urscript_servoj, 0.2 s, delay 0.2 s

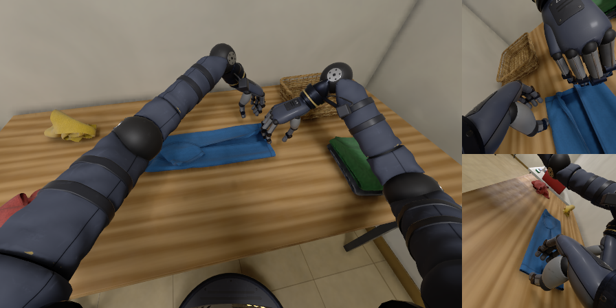R joints 55 31 -36 82 91 -96 -58, 546 -148 76, -2 8 -100, -12 99 8, 36, tips 15 21 124, 21 72 125, 4 72 125, -13 73 122, -28 75 109. L joints 77 -4 -54 41 71 -72 -32, 673 -71 78, -2 5 -100, -39 92 5, 35, tips 15 -22 124, 21 -72 125, 4 -72 125, -12 -73 122, -28 -74 109. Torso joints 591. Base. Head 0 50. Camera 127 0 498, 64 0 -77, 0 -100 0
servoj([0.9659, 0.5418, -0.6212, 1.4332, 1.5957, -1.6793, -1.0128]) # right
rq_move(159) # right
set_thumb([0.015, 0.021, 0.124]) # right
set_index([0.021, 0.072, 0.125]) # right
set_middle([0.004, 0.072, 0.125]) # right
set_ring([-0.013, 0.073, 0.122]) # right
set_little([-0.028, 0.075, 0.109]) # right
servoj([1.3399, -0.0615, -0.9497, 0.7085, 1.2363, -1.2640, -0.5606]) # left
rq_move(161) # left
set_thumb([0.015, -0.022, 0.124]) # left
set_index([0.021, -0.072, 0.125]) # left
set_middle([0.004, -0.072, 0.125]) # left
set_ring([-0.012, -0.073, 0.122]) # left
set_little([-0.028, -0.074, 0.109]) # left
set_torso([0.591])
set_base([0.000, 0.000, 0.0000])
set_head([-0.0014, 0.8713])

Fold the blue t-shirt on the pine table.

servoj([0.9474, 0.5186, -0.6385, 1.3963, 1.5840, -1.6650, -1.0848]) # right
set_index([0.021, 0.073, 0.125]) # right
set_middle([0.004, 0.073, 0.125]) # right
servoj([1.4023, -0.1828, -1.0924, 0.4551, 1.3972, -1.1554, -0.6742]) # left
set_little([-0.027, -0.075, 0.109]) # left
set_base([0.000, 0.000, -0.0002])
